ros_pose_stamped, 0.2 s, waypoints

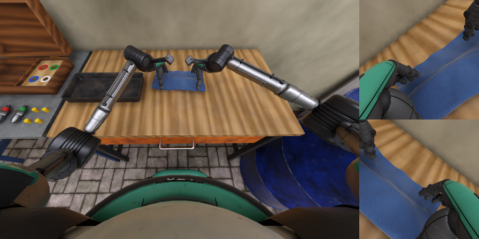R 593 -82 851, 3 14 -99, 99 14 5, 96, tips 15 -9 124, 21 103 125, 4 104 125, -13 104 121, -27 100 104. L 594 80 852, 2 -15 -99, -99 14 -4, 96, tips 15 10 124, 21 -102 125, 4 -103 126, -13 -103 121, -28 -102 103. Base. Head 0 54. Camera 121 0 1284, 48 0 -88, 0 -100 0
right_pose: {position: {x: 0.5928, y: -0.0818, z: 0.8514}, orientation: {x: -0.652, y: -0.755, z: -0.064, w: 0.032}}
right_gripper: {position: 0.0960}
right_thumb: {thumb_x: 0.0149, thumb_y: -0.0094, thumb_z: 0.1239}
right_index: {index_x: 0.0213, index_y: 0.1030, index_z: 0.1252}
right_middle: {middle_x: 0.0042, middle_y: 0.1035, middle_z: 0.1254}
right_ring: {ring_x: -0.0127, ring_y: 0.1036, ring_z: 0.1213}
right_little: {little_x: -0.0275, little_y: 0.1002, little_z: 0.1045}
left_pose: {position: {x: 0.5943, y: 0.0800, z: 0.8520}, orientation: {x: 0.652, y: -0.754, z: 0.063, w: 0.041}}
left_gripper: {position: 0.0960}
left_thumb: {thumb_x: 0.0149, thumb_y: 0.0096, thumb_z: 0.1238}
left_index: {index_x: 0.0210, index_y: -0.1020, index_z: 0.1255}
left_middle: {middle_x: 0.0043, middle_y: -0.1033, middle_z: 0.1255}
left_ring: {ring_x: -0.0126, ring_y: -0.1035, ring_z: 0.1212}
left_little: {little_x: -0.0281, little_y: -0.1025, little_z: 0.1034}
base: {forward: 0.0000, left: 0.0000, turn_left: 0.000}
head: {pan: -0.001, tilt: 0.951}

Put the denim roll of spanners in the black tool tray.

right_pose: {position: {x: 0.5930, y: -0.0818, z: 0.8460}, orientation: {x: -0.652, y: -0.755, z: -0.064, w: 0.032}}
right_gripper: {position: 0.0957}
right_thumb: {thumb_x: 0.0149, thumb_y: -0.0095, thumb_z: 0.1245}
right_index: {index_x: 0.0212, index_y: 0.1027, index_z: 0.1255}
right_middle: {middle_x: 0.0042, middle_y: 0.1037, middle_z: 0.1254}
right_ring: {ring_x: -0.0127, ring_y: 0.1038, ring_z: 0.1212}
right_little: {little_x: -0.0280, little_y: 0.1027, little_z: 0.1030}
left_pose: {position: {x: 0.5945, y: 0.0800, z: 0.8476}, orientation: {x: 0.652, y: -0.754, z: 0.064, w: 0.040}}
left_thumb: {thumb_x: 0.0149, thumb_y: 0.0095, thumb_z: 0.1245}
left_index: {index_x: 0.0210, index_y: -0.1028, index_z: 0.1255}
left_middle: {middle_x: 0.0043, middle_y: -0.1035, middle_z: 0.1255}
left_ring: {ring_x: -0.0125, ring_y: -0.1037, ring_z: 0.1212}
left_little: {little_x: -0.0284, little_y: -0.1023, little_z: 0.1037}
base: {forward: 0.0001, left: -0.0002, turn_left: 0.000}
